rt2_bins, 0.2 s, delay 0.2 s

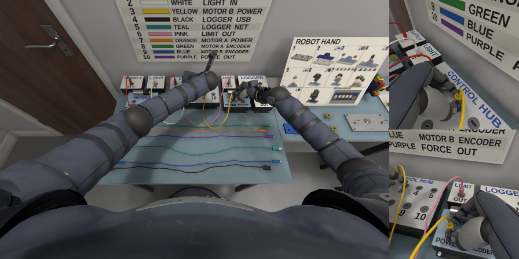R 583 -178 71, 5 57 -82, 100 -9 0, 1, tips 15 36 124, 16 59 126, 7 45 63, -10 43 57, -22 42 51. L 694 3 71, 54 -19 -82, -34 -94 0, 1, tips 15 -35 124, 16 -58 126, 7 -45 63, -10 -43 56, -22 -42 51. Base. Head 0 63. Camera 112 0 667, 45 0 -89, 0 -100 0

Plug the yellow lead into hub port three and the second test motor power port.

0 128 128 128 128 128 128 255 128 131 127 128 125 127 128 128 128 128 128 128 128 128 128 128 128 128 128 128 128 255 129 126 127 128 131 127 128 128 128 128 128 128 128 128 128 128 128 128 128 128
